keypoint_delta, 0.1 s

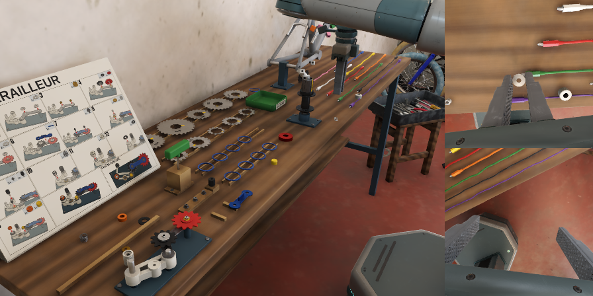R 753 315 1657, 0 100 0, 93 0 37, 128. L 403 493 1387, 0 100 1, 48 -1 88, 22. Base. Camera 1323, 0 46 89, 100 0 0

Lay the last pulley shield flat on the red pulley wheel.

R500500500500500500500500500 L474493435497500492501499501 B500500500
